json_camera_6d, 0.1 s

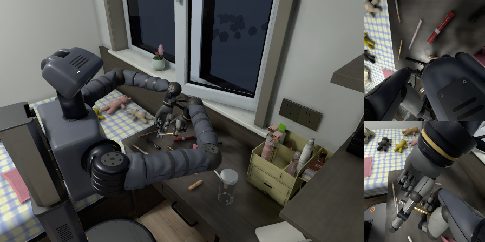R -42 75 1218, -38 91 19, -12 -25 96, 2, tips 17 34 107, 19 56 108, 6 45 63, -10 43 56, -22 42 51. L -93 59 1199, -19 90 -39, 32 -32 -89, 96, tips 15 12 123, 24 -105 124, 6 -106 125, -10 -40 66, -21 -39 60. Base. Camera 880, 0 -82 -57
{"right": {"position": [-0.042, 0.075, 1.218], "rotation": [-0.917, -0.342, -0.207, -0.125, -0.249, 0.961], "gripper": 0.002, "thumb": [0.017, 0.034, 0.107], "index": [0.019, 0.056, 0.108], "middle": [0.006, 0.045, 0.063], "ring": [-0.010, 0.043, 0.056], "little": [-0.022, 0.042, 0.051]}, "left": {"position": [-0.093, 0.059, 1.199], "rotation": [0.930, 0.291, 0.227, 0.317, -0.318, -0.893], "gripper": 0.096, "thumb": [0.015, 0.012, 0.123], "index": [0.024, -0.105, 0.124], "middle": [0.006, -0.106, 0.125], "ring": [-0.010, -0.040, 0.066], "little": [-0.021, -0.039, 0.060]}, "base": [0.000, 0.000, 0.000]}

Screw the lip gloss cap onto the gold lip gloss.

{"right": {"position": [-0.042, 0.075, 1.218], "rotation": [-0.917, -0.342, -0.207, -0.125, -0.248, 0.961], "gripper": 0.000, "thumb": [0.018, 0.041, 0.104], "index": [0.019, 0.049, 0.104], "middle": [0.006, 0.045, 0.063], "ring": [-0.010, 0.043, 0.056], "little": [-0.022, 0.042, 0.051]}, "left": {"position": [-0.093, 0.059, 1.199], "rotation": [0.930, 0.291, 0.227, 0.317, -0.318, -0.893], "gripper": 0.096, "thumb": [0.015, 0.012, 0.123], "index": [0.024, -0.106, 0.124], "middle": [0.007, -0.107, 0.126], "ring": [-0.010, -0.040, 0.066], "little": [-0.021, -0.039, 0.060]}, "base": [0.000, 0.000, 0.000]}
